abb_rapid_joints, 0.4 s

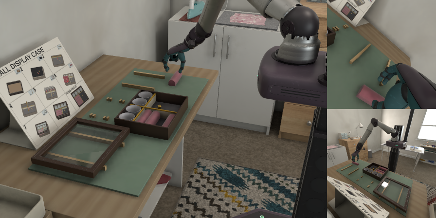R joints 35 70 -12 76 -87 -35 60, 577 -338 879, 7 0 -100, 100 5 7, 45, tips 15 17 125, 24 77 126, 7 77 126, -10 40 66, -21 40 59. Torso joints 818. Base. Camera 55 1248 1599, 30 -82 -49, -94 -34 0
MoveAbsJ [34.6,69.7,-12.5,76.1,-86.7,-35.5,59.9], vmax, fine, tool0;
g_MoveTo 44.9;
Set_thumb [14.6,17.1,124.5];
Set_index [24.1,76.7,125.9];
Set_middle [6.6,77.1,125.6];
Set_ring [-9.5,40.4,65.7];
Set_little [-21.3,39.5,59.0];
Set_torso [818.2];
Set_base [0.0,0.0,0.0];

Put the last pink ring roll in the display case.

MoveAbsJ [34.9,71.4,-12.0,75.1,-85.5,-35.2,58.4], vmax, fine, tool0;
g_MoveTo 44.5;
Set_thumb [14.7,17.0,124.5];
Set_middle [6.6,76.4,125.6];
Set_ring [-9.5,40.4,65.8];
Set_little [-21.1,39.5,59.0];
Set_base [0.1,0.0,0.0];
